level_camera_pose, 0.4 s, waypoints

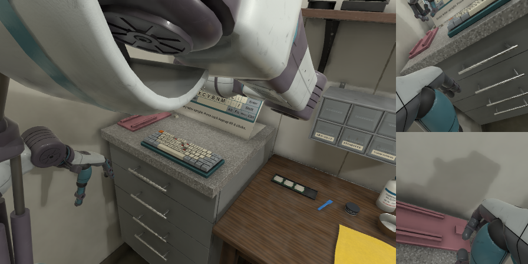R -119 398 978, -4 100 3, -55 -5 83, 9, tips 24 37 133, 26 80 135, 9 54 93. L -313 550 603, -1 100 3, -36 2 -93, 119, tips 22 14 152, 30 -130 154, 6 -130 154. Base. Camera 1332, 3 47 88, 100 -7 0
R470600494496600503445495583009t500500500i500500500m500500500 L422637401499600503464502407119t500500500i500500500m500500500 B500500500

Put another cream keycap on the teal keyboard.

R466604514500599512501488599009t499500500m500500499 L422638401499600502464502407119
